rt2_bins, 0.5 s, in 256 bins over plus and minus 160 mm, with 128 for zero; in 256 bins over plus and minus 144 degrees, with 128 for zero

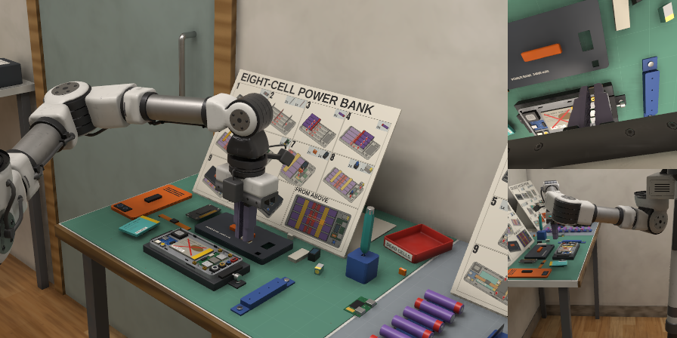R 690 -32 912, -1 0 -100, 26 -96 0, 8. Base. Camera 132 -912 1466, 51 77 -38, 84 -53 3

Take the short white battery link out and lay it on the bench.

0 189 99 111 128 128 128 255 128 128 128
